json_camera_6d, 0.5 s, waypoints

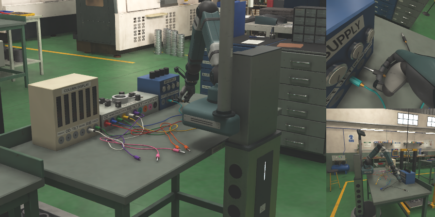R 95 -30 2718, -52 83 19, 52 14 84, 1, tips 18 34 107, 19 55 108, 7 45 62. Base. Camera 767, 0 -96 -28
{"arm": {"position": [0.095, -0.030, 2.718], "rotation": [-0.675, -0.537, 0.506, 0.522, 0.137, 0.842], "gripper": 0.001, "thumb": [0.018, 0.034, 0.107], "index": [0.019, 0.055, 0.108], "middle": [0.007, 0.045, 0.062]}, "base": [0.000, 0.000, 0.000]}

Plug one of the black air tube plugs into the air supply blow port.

{"arm": {"position": [0.086, -0.034, 2.725], "rotation": [-0.627, -0.568, 0.533, 0.550, 0.162, 0.820], "gripper": 0.000, "thumb": [0.017, 0.043, 0.101], "index": [0.022, 0.042, 0.100], "middle": [0.007, 0.045, 0.062]}, "base": [0.000, 0.000, 0.000]}
